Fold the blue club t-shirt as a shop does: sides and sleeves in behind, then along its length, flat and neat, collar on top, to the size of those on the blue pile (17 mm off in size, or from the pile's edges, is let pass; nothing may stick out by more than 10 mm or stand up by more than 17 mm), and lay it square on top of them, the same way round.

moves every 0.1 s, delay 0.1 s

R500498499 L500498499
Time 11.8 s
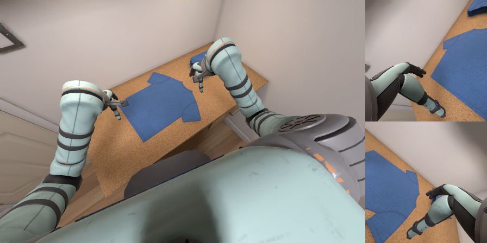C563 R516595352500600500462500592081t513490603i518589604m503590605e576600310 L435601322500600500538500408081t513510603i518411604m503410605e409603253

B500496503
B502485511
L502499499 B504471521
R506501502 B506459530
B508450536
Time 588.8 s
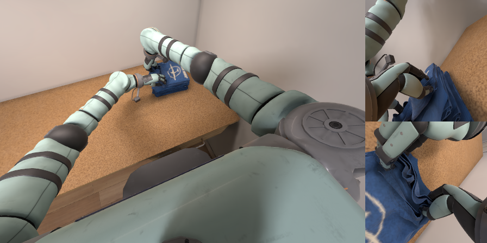C565 R465624395529580552418549470004t514533603i518550605m503550605e519563329 L475624368541583539421553471005t513467603i518449606m503449605e420584277

R500496497t498491501i500503500m500503501 L498497498t500508501i500498500m500498500
R500496497t499489501i500506500m500506501 L498496498t500510500i499494499m500494499
R499496497t500498500i500502500m500502500 L499496497t500502500i499496500m500498500
R499496497t500496500i500505500m500505500 L499496497t500503500i500494500m500496500
R499496496t500501500i500502500m500502500 L498496498t500499500i500498501m500499500
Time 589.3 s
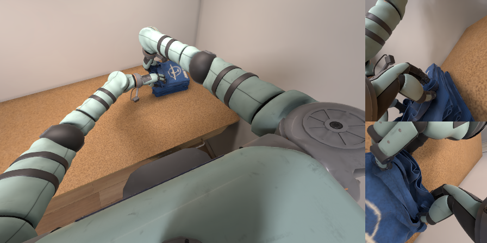C565 R464623394529580552418549470021t512522605i517555605m503555605e518563328 L474623367541583539420553471022t512479605i517444605m503444605e418583277

R500496496t500496500i500505500m500505500 L498496498t500505500i500495500m500494500
R500496497t500499500i500502500m500502500 L499496498t500502500i500499500m500497500
R500496497t500495500i500505500m500505500 L499496498t500505500i500496500m500495500
R499495497t500498500i500503500m500503500 L498496498t500502500i500498500m500498500
R499495497t500495500i500504500m500504500 L498496498t500505500i500495500m500495500
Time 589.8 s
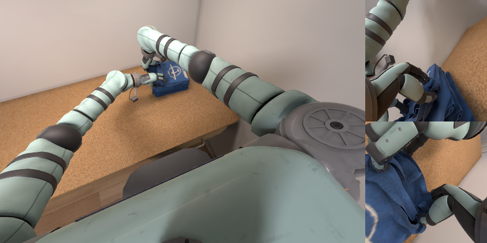C565 R463622394529580552418549470028t512519605i517560605m503560606e518562328 L473622367541583539420553471030t512482605i517439605m503439605e417583277

R499495496t500493500i500506500m500506500 L498496498t500506500i500494500m500494500
L498497498
hold
L501498498
hold
hold
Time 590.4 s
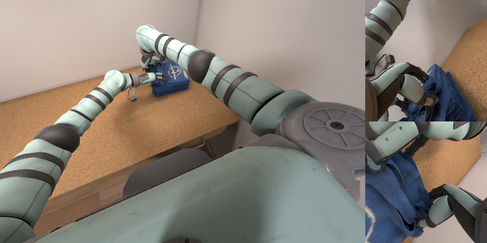C565 R462621394529580552418549470044t512511605i518567605m503568606e517562328 L472621366541583539420553471044t512488605i518432605m503432605e416583276

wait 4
R502498497
hold
hold
hold
L500498499
R500498497 L499498498
R499498496501499501500 L498498497
R498497496 L496498497
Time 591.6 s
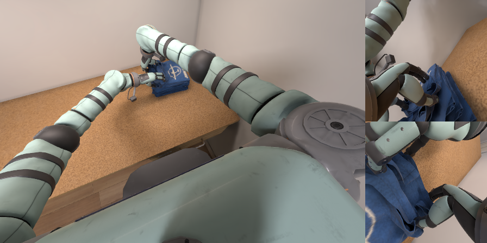C565 R462621393529580552418549470044t512511605i518567605m503568606e517562328 L472621366541583539420553471044t512488605i518432605m503432605e415583276

R496498496 L495498497
R494498495501499501500 L494498496
R494497494501499502500 L492498496
R494496494501499503500 L492497496
R494495495501499503500 L493495496500500501500
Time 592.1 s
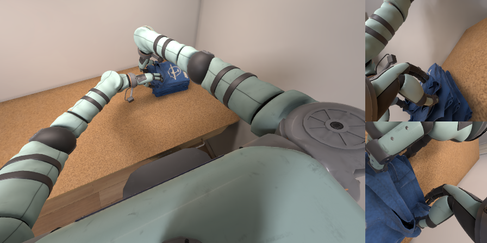C565 R459621392526580554417547469044t512511605i518567605m503568606e517563328 L469621365541583539420553471044t512488605i518432605m503432605e413583275

R495494495500500503500 L493494496499500503500t501501500
R495492495499500504500 L494492496499500504500
R497490496499500505500t501499500i500501500m500501500 L495491497498500504500i500499500m500499500
R500489497499500505500 L498490499497501505500t500501500
R502489498498500505500t500498500i500502500m500501500 L501489500497501506500t500501500i500499500m500499500
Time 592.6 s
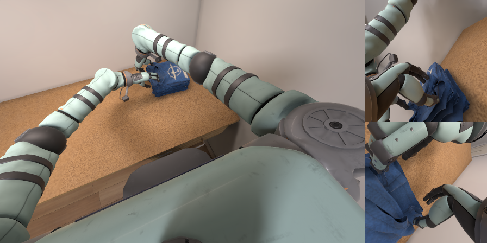C565 R455618391520582554414541469044t512511605i518568605m503568606e519563329 L465618364536585537418548469044t513489605i518432605m503432605e408580274

R504489499497500506500t500499500i500501500 L503488500497501506500t500501500i500499500m500499500
R504489499497500505500t500499500i500501500m500501500 L504489501497501505500t500502500i500499500m500499500e500481511
R506489500498500504500t500499500 L505489501497500505500i500499500m500499500e502482511
R506490500498500504500i500501500m500501500 L505489501497500505500i500499500m500499500e504485510
R507490500498500504500t500499500 L505490501497500505500
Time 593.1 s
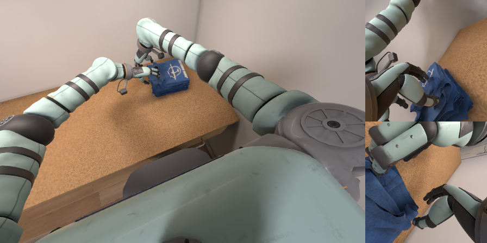C565 R456613391512586550411532467047t513509605i518569605m503569606e525564331 L466613364528591532413538468047t513491605i518431605m503431605e406570279

R507490500498500504500t500499500i500501500m500501500 L506491502497500505500i500499500m500499500
R508491500497501504500 L507491502498500505500
R508492501497500504500t500499500i500501500m500501500 L507491502498500504500t500501500i500499500m500499500
R508492501498500504500 L507491502498501504500
R509492501498500504500t500499500i500501500m500501500 L507492502498501505500t500501500i500499500m500499500
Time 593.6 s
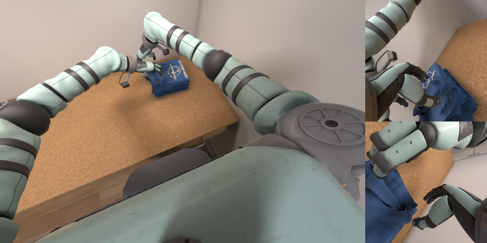C565 R459609392506589545409523466049t513508605i518570605m503570606e531565333 L469609366519594527410528466049t513491605i518430605m503430605e409563283

R509493501497500504500 L508492502497500505500
R509494501497501504500t500499500i500501500m500501500 L508493502497500505500t500501500i500499500m500499500
R508494500497501504500 L507494502498500504500
R507494501498500503500t500499500m500501500 L507494501498500503500
R506496501499500502500 L505495501499500503500
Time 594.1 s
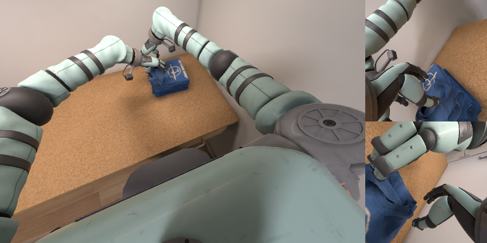C565 R463606393499591541407514466051t512507605i518571605m503571605e536566334 L472606368511597522408518466051t513492605i518429605m503429605e414557287

R505497500499500502500 L504496500499500502500t500501500
R503497499 L503496499499500502500
R501497498499500501500 L501497499
hold
hold
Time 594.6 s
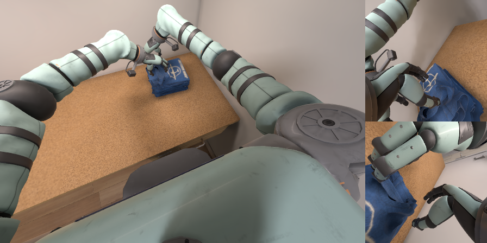C565 R465605394496592539407510466052t512507605i518571605m503572605e538566334 L474605369507598520407514466052t513493605i518429605m503428605e417554289

hold
hold
hold
R500499499
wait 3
R499498498t500503500i500498500m500499500
R498498497t501513499i500492499m500495499 L498499498t501492500i500506500m500503500
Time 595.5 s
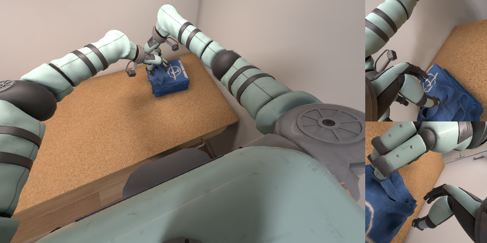C565 R465605394496592538407510466052t512507605i518571605m503572605e537566334 L474605369507598520407514466052t513493605i518429605m503428605e418554289

R497499497501500499500t500504500i500495500m500495500 L496499498500500499500t500499500i500502500m500502500
R496499496501500498500t500506500i500495500 L494499498501500498500t500497500i500505500m500505500
R494499496501500498500t501517497i500488499m500492499 L492499497501500497500t500496500i500504500m500505500
R493500495502500498500t500503500i500496500m500496500 L491500497501500497500t500496500i500505500m500505500
R492501495502500498500t499500500i500499500m500499500 L490502497501500497500t500496500i500505500m500505500
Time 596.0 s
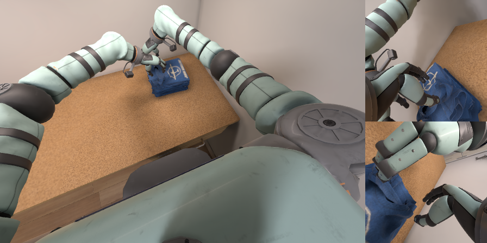C565 R463606393498592539407513466032t513519604i518562605m503565605e535566334 L472605368510597520408517466043t513489605i518434605m503433605e415556288

R492502495502500498500t500505499i500496499m500497499 L489502497502500496500t500496500i500505500m500505500
R491503494502500498500t500499500i500499500m500498500 L489504497502500495500t500495500i500505500m500505500
R492504495502500497500t500502501i500497501m500496501 L490505497501500495500t500495500i500505500m500505500
R493505495502499497500i500498501m500496501 L491506498501500495500t500495500i500504500m500505500
R494506495502499497500t500503500i500496500m500495500 L493506499502500495500t500495500i500505500m500505500
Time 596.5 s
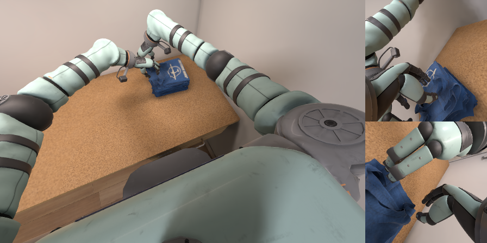C565 R458608391502590543408518466025t513522604i518558605m503561605e531565333 L466608368518596523409525466028t513482605i518442605m503441605e411561285

R496507496502500497500t500503500i500496500m500494500 L495507499502500496500t500494500i500504500m500505500
R497508497503500497500t500505499i500497499m500498499 L496508498501500496500t499494500i500506500m500505500
R497509497503500497500t501516495i500489497m500495498 L497509499501500495500t499494500m500504500
R498510497502500497500t500503500i500496500m500495500 L498510499502500495500t500490497i500507498m500504499
R499510497502500497500t500500501m500497501 L498511499502500495500t502478492i499514495m500508497
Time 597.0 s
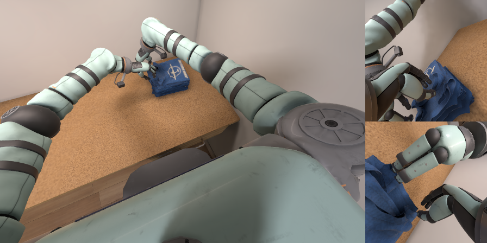C565 R456613390506588546409524466014t513527604i518552605m503555605e527566331 L463612368525593525411533467015t513475605i518448606m503448605e412568282

R500511498502500497500t499497502i500500501m500497501 L500512500502500496500t500498500i500501500m500502500
R502512499502500498500t500501500m500499500 L502512500501500496500t501492497i500505498m500503499
R502511499502499498500t501515494i499490496m500494497 L503511500501500496500t500506502i501498501m500499501
R503510499502499498500t500503499i500499499m500499499 L503511500501500496500t501500500i500501500m500501500
R503508499502500498500t501511495i500493497m500496498 L503509500501500497500t500503501i500499501m500499501
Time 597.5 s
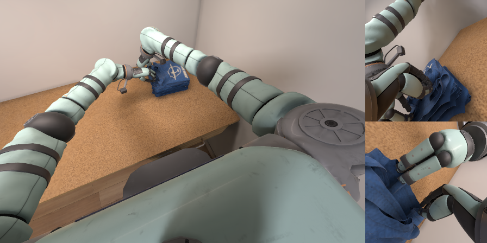C565 R456621390511586550411531467000t513534603i517546604m503549604e524568330 L464620369535590528415543469000t513464602i518455604m503453604e417575282

R503507499501500498500t501503499i500498499m500499500 L503507499501500498500t500499500i500501500m500501500
R502505498t502512495i499491497m500496499 L503505499501500498500t501489496i499507497m500504498
R502503498501500499500t504521488i499485492m501493497 L502503498t500501501i500499500m501500500
R502501498t504521488i499484492 L501501498t500498499i500502499m500501500
Rt504517491i500486493m500496498 Lt501494498i500506498m500502500
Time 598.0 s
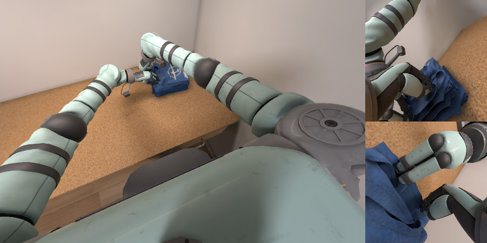C565 R457625391514585552412534467000t512540601i517545604m504544603e523569328 L465625370539587529417547469000t513463603i517455604m503455604e423577283

Rt504513493i499488494 Lt501495498i500506498m500502499
Rt503511495i500489495m500497499 Lt501496499i500504499
Rt504508497i503490497m500498500 L501498498t501499500i500503499
Rt503507498i503491497m501499500 Lt501500501i500502500m500499501
Rt503505499i500493498 Lt501501501i500501500
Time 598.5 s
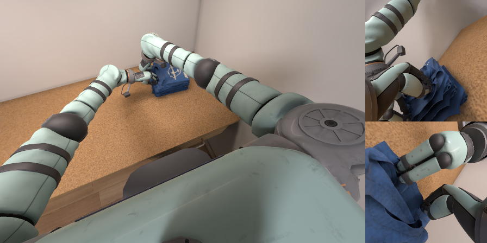C565 R457625391514584552412534467000t512541601i517545604m503544603e523569328 L465625370539588529417547469000t512463603i518456604m504456604e423577283

R502498498t502502500i499495498 Lt500502501
Rt501500500i499497499m500500501
Rt501499501
Rt501498501i500498500m499501501 Lt500502501i500501500
Rt501498501i500499500 Lt500503501
Rt501498501
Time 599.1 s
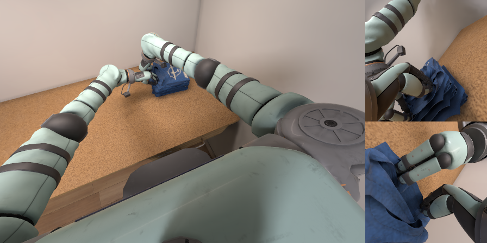C565 R457625391514584552412534467000t512537603i518545605m503545605e523569329 L465625370539588529417547469000t512464604i518455605m504455605e423577283

hold
R502499499t501498501 Li499500500
hold
R502498499 L501499499
R503498499 L502499499
R504499499 L503499499
R504499499 L504499499
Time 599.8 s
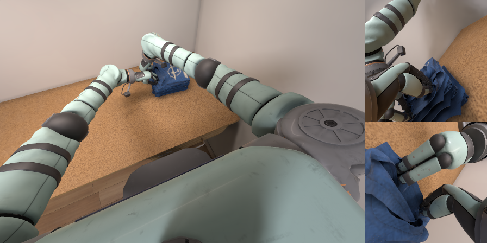C565 R457625391514584552412534467000t512534604i518544605m503545605e523569329 L465625370539588529417547469000t512465604i517455605m504455605e424577283

R504499499 L504499499
R504499500 L504499499
R504498500 L504499499
R504498500i500501500 L504499499
R504499500 L504499499
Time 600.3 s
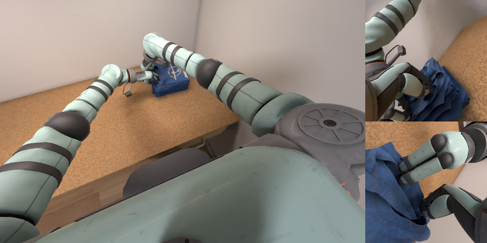C565 R459625392514584552412534467000t512534604i518544605m503545605e525569329 L467625371539588529417547469000t512465604i517455605m504455605e425577284

hold
hold
L502499499
hold
hold
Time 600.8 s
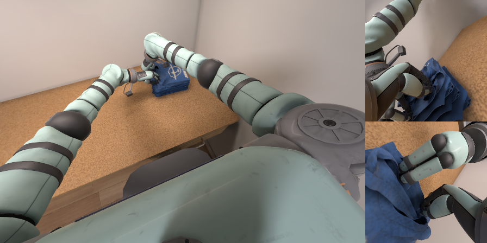C565 R460626392514584552412534467000t512534604i517545605m503545605e525570330 L467625371539588529417547469000t512465604i517455605m504455605e426576284

hold
R502499499
L502499498
R503499499 L503499498
R504499500 L504499499
R504499500 L504499499
R505499500 L504499499
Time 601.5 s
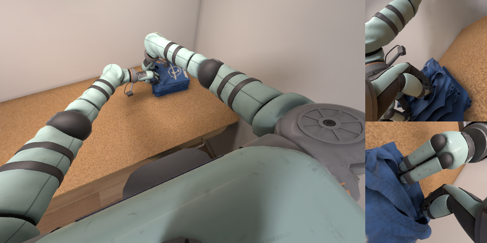C565 R460626392514584552412534467000t512534604i517545605m503545605e526570330 L468625371539588529417547469000t512465604i517455605m504455605e426576285

L505499499
R504499499 L505499499
R504499500 L504499499
R504499500 L504499499
hold
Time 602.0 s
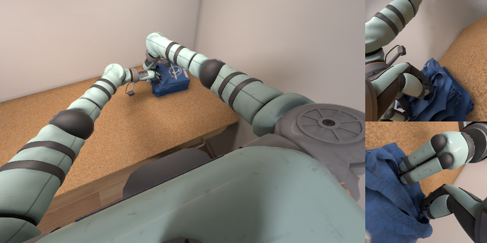C565 R462626393514584552412534467000t512534604i517545605m503545605e527570330 L469625372539588529417547469000t512465604i517455605m504455605e428576285

R503499499
L502499498
hold
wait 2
R501499499 L501499498
R500499499 L500499498
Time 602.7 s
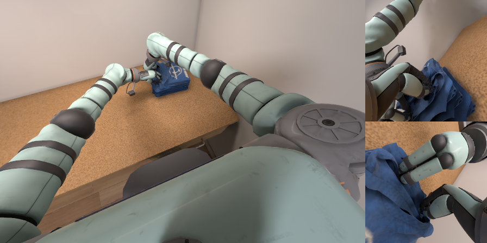C565 R462626393514584552412534467000t512534604i517545605m503545605e528570330 L470625372539588529417547469000t512465604i517455605m504455605e429576285

R499499498 L499499498
R498499498 L498499497
R497498498 L497499496
R496498497 L496499496
R496498496 L495499496
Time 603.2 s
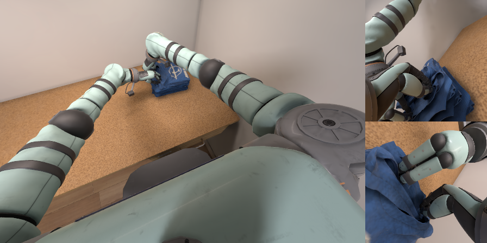C565 R461626392514584552412534467000t512534604i517544604m503545605e526570330 L469625371539588529417547470000t512464604i517455605m504455605e427576285

R496498496 L495498496
R496499496 L495498496
R496498497 L495498496
R496498497 L496498496
R497498497 L497499497
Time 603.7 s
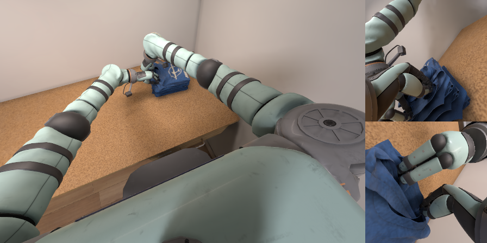C565 R459626391514584552412534467000t512534604i517544604m503545605e524569329 L466625370539588529417547469000t512464603i517454605m504455605e424577284

L497499497
R500499498
R500498498 L499497498
R500496498 L500496498
R500493498499500501500 L500493498500500501500e494495501
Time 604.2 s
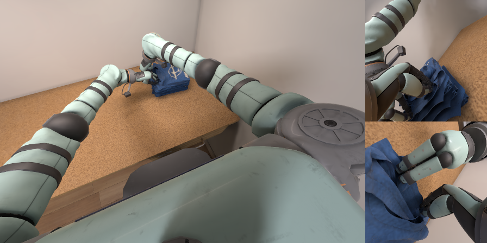C565 R458625391514584552412534467000t512534604i517544604m503545605e523569329 L465625370539588529417547469000t512464604i517454605m504455605e423577283

R500491498499500502500e502495503 L500491498500500502500e492494501
R501488498499500502500 L500488498499500503500
R502485498499501502500 L501485497499500504500
R502485498498501503500t500499500i500501500m500501500 L502485497499500504500t500502500i500499500m500499501
R502484498498500503500t500498500i500502500m500502500 L502484498499500504500t500503500i500498500m500498501
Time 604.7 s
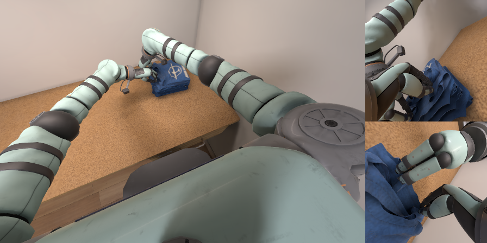C566 R457621391512586550411531467000t513534604i517545605m503545605e526567330 L465620370534590528415542469000t512466604i517455605m504455605e418574283

R502484498498500503500t500492500i500508500m500508500 L502483498499500505500t500508500i500492500m500492500
R502484499498500503500t500496500i500503500m500503500 L503484498498500505500t500503500i500497500m500497500
R503485500498500503500t500493500i500507500m500507500 L504485499498500505500t500506500i500493500m500493500
R504486500498500503500t500497500i500503500m500502500 L505486498499500505500t501502500i500497500m500497500
R504487500497500504500t500492500i500508500m500507500 L505487498499500505500t501508500i500492500m500492500
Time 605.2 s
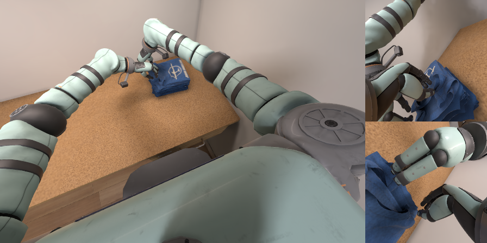C565 R458613391507588547409525466010t512528604i518551605m503551605e530566332 L467613369526593525412534467011t512472604i517449605m504449605e415567284

R505489500497500503500t500497500i500503500m500502500 L505489498498500505500t500503500i500498500m500498500
R505490500498501503500t500493500i500507500m500507500 L507490498498500505500t500507500i500494500m500494500
R506490500498501503500t500497500i500502500m500503500 L508490498499500505500t500502500i500498500m500498500
R507492500498500503500t500493500i500507500m500507500 L508492498499500505500t500507500i500493500m500493500
R507493501498500503500t500497500i500502500m500502500 L508493499499500505500t500502500i500498500m500498500
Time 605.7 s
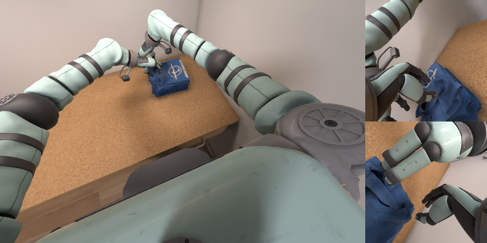C566 R460608392502591542408517466026t512520604i518559605m503559605e533565334 L470608369517596523409524467026t513480604i517442605m504442605e414561286

R505494500498500503500t501493500i500506500m500507500 L508494499499500505500t500507500i500494500m500494500
R505496500499500502500t501497500i500502500m500502500 L507495498499500504500t500502500i500498500m500498500
R505496500499500502500t500493500i500507500m501507500 L505496498499500503500t500507500i500493500m500493500
R504496500t500493500i500507500m501507500 L504497498499500502500t500508500i500493500m500493500
R502498499499500501500m500506500 L503498498
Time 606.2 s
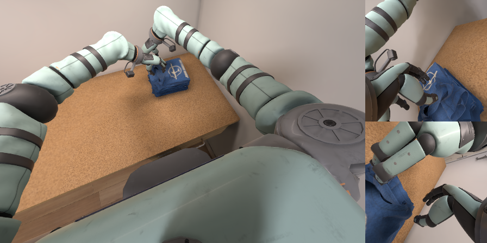C566 R463606393497592539407512465039t513513604i518565605m503565605e536565334 L473605369509598520407516466038t512486604i517435605m503435605e417556289

R501498498 L502498498500500501500
R501498498
Lm500499500
hold
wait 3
R499498498
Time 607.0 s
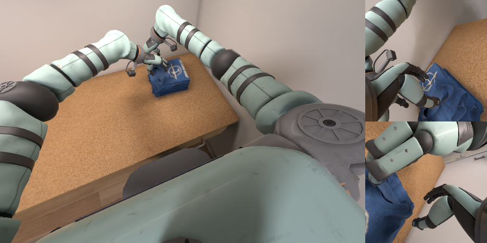C566 R464606393496592538407511465051t513508604i518571605m503571605e537565334 L474605369507598520407514466051t512493604i517430605m503429605e418555289

hold
hold
hold
R499499498
R499499499501500499500t500501500i500499500m500499500 L501498499e504497502
R498500499502500497500 L501498499500500501500
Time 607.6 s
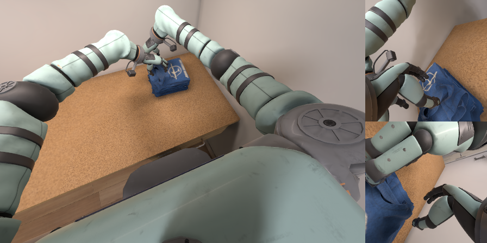C566 R463606393496592539407511465051t513508604i518571605m503571605e536565334 L474605369507598520407514466051t512493604i517430605m503429605e418555289

R497500498503500496500t500503500i500497500m500497500 L501499498500500502500t500499500
R495502498504500495500t500505500i500496500m500499500 L502499498500500502500
R493503499505500493500t501513499i500491500m500496500 L502499499501500503500m500501500
R493503499506500492500t500503500i500497500m500496500 L502500499501500504500
R493504499506499491500t500510499i500493500m500495500 L503501499501500504500t500499500
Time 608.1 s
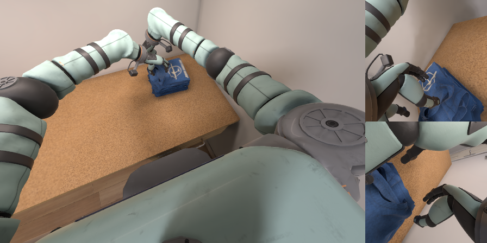C565 R461608394506589545409523466037t513516604i518564605m503568605e532564334 L475606369503598520406510466050t512492604i517430605m503429605e419553290

R493506499506499490500t499499500i500499500m500498500 L503501499501500504500i500501500
R495507499506499491500t500502500i500499500m500499500 L503501499500500504500t500499500
R498507499505500493500t500497500m500498500 L503502499500500504500m500501500
R501507499503500495500 L503503499501500505500t500499500
R503508500502500497500m500498500 L503504499501500505500
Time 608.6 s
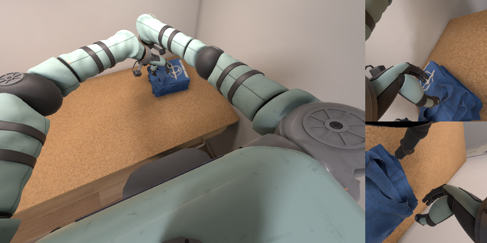C565 R458612395518582554414540468033t513518604i518562605m503564605e523561331 L476608370495598521406503466049t513491604i517430605m503430605e423552292

R504507500502500497500 L503504499501500504500t500499500
R506506500502500497500t500504500i500498500m500499500 L502505499501500504500i500501500m500501500
R506506500502499497500t500501500i500499500 L502506499501500504500i501500500
R507505500t500506500i500497500m500498500 L502506499501500505500t500495500i500503500m500502500
R508504500501500498500t500499500i500501500m500499500 L502506498500500505500t500499500i500501500m500501500
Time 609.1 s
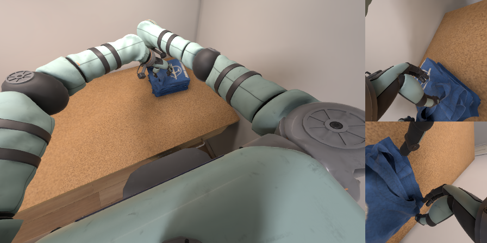C565 R461617396522579557417546469030t513518604i518561605m503562605e521562330 L477612370487597522406496466047t513490604i518431605m503431605e426551292

R509503500 L501507498500500504500
R510502500 L501507498501500504500t500501500
R509501501 L501506498501500504500
R508500500 L501505498
R506499500 L500504498500500502500
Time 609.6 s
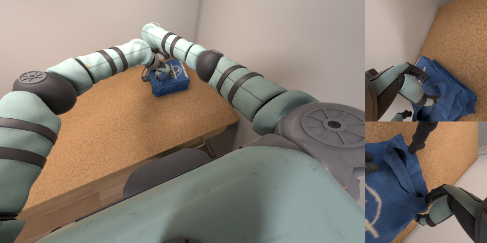C565 R465619398524579557417547469031t513518604i518562605m503561605e524564331 L478616370480595523407488466045t513489604i518432605m503432605e430552293

R505498500 L500503498500500502500i500501500
R503498499 L500501498
R502498498 L500500498501500501500
hold
hold
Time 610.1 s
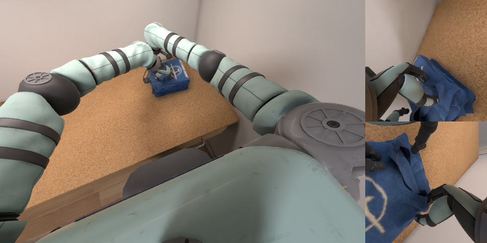C565 R467620398524579557417547469031t513517604i518562605m503561605e526564331 L478618370477595523407486466044t513489604i518433605m503432605e431553293

hold
R500498497t500501500i500498500m500499500 L499499498t500498500i500502500m500503500
Rt500504500 Lt500493500i500505500
R499498497t501517496i500490498m500495498 L499498498t500498500i500502500m500502500
Rt500503500i500497500m500496500 L499498497t500496500i500503500m500502500
R499497497t500505499i500497500 L498499497t501484497i500511498m500507499
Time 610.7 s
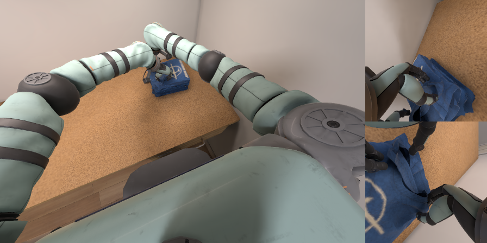C565 R466620398524579557417547469018t513526603i518556604m503558604e525564331 L477618370478595523407486466038t513485604i518436605m504434605e431553293

R499497497t502515495i500489497m500494499 Lt500496500i500505500m500505500
Rt504530486i499479492m500489496 L499498498i500501500m500501500
R499498498t504529485i499480491m501488495 Lt500493499i500505499m500503499
R499498497t503521488i499484493m501491497 L499497498t500500501i500501500m500502500
Rt503518491i500485494m500494498 Lt500496499i500503500m500502500
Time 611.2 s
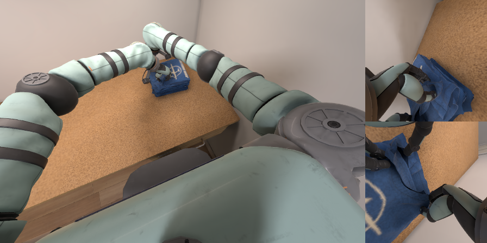C565 R465619398524579557417547469000t513537600i516550603m504549602e524564331 L477618370478595523407486466021t513476604i518444604m504440605e430553293

Rt503513495i502487496m500496500 Lt501484494i500511497m500507498
R500497498t502507498i503491498m500498500 Lt500499500i500500501m500500501
Rt501505499i503492498m500498500 Lt501494499i500503499m500502500
R500498497t500502500i501494499m500499500 L499497498t502486495i499509497m500506499
R500498497t500502500 Lt504472485i499520491m500512495
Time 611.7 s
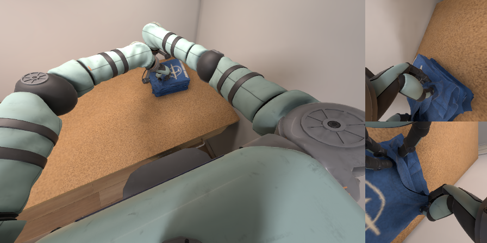C565 R465619398524579557417547469000t514536602i517549604m504548604e524564331 L476618370478595523407486466009t513468602i518449604m504444605e430553293

R500498497t500501500i500496499m500499500 Lt503475486i499518492m500511496
R499498497t500507498i500493498m500497500 L500497498t504476486i499519491m500508497
Rt501511496i500491497m500496499
Rt502520490i499485493m500493497 L500497498t503476485i497520490m501507497
R500498497t503523487i499482491m500492496 L500497498t503475484i497521489m501507497
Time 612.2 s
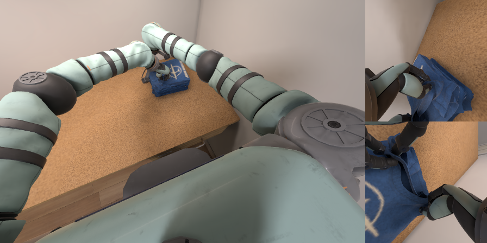C565 R465619397524579557417547469000t514536602i518548605m503546604e524564331 L476618370478595523407486466000t514460600i519452604m503453602e429552293

Rt504528482i499478488m501490495 Li497522489m501508497
R500497498t505529482i500477488m501490495 L500497498
Rt505530481i500476487 Lt504475484i498523489
Rm500489494 Lt504474483i498523488m500508496
Ri499475487 Li498523488
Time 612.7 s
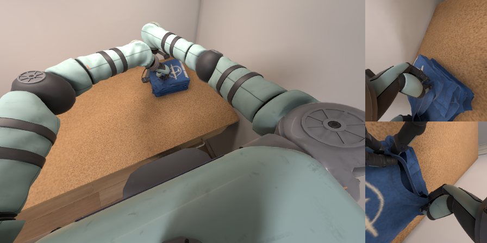C565 R464619397524579557417547469000t514537602i517548605m503545604e523564331 L476617370477595523407486466000t514461601i518453605m504454603e429552293

Rm502490495 Lt504473483m500509496
Rt504530480 Li498524487
Ri498474486
Rm499490495 Lt504473482
Lt504472482i498525487
